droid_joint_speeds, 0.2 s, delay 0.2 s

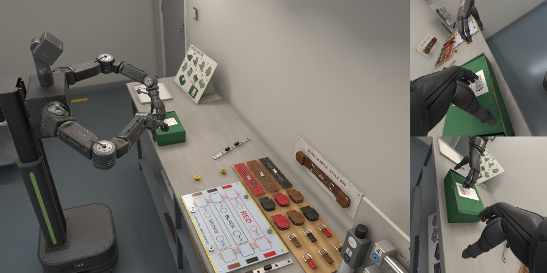R joints 67 57 -72 112 69 -48 8, 535 -145 946, 15 8 -99, 67 72 16, 73, tips 12 -4 105, 18 82 106, 3 81 105, -11 81 102, -23 81 89. L joints 93 34 -107 79 124 -50 -42, 564 89 920, -11 1 -99, -28 96 4, 81, tips 12 10 103, 18 -89 104, 3 -89 105, -11 -90 102, -24 -88 86. Torso joints 701. Base. Camera 274 -1668 1947, 27 79 -55, 95 -32 1

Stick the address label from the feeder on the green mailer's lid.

[0.01, -0.01, -0.01, -0.05, 0.06, -0.07, -0.09, 0.01, 0.000, 0.000, 0.000, 0.000, 0.000, 0.000, 0.000, 0.000, 0.000, 0.000, 0.016, 0.001, 0.000, 0.000, 0.000, -0.03, -0.02, -0.05, -0.01, 0.02, 0.06, -0.04, 0.00, 0.000, 0.000, 0.000, 0.000, 0.000, 0.000, 0.000, 0.000, 0.000, 0.000, 0.000, 0.000, 0.000, 0.000, 0.000, 0.011, 0.000, 0.000, 0.00]
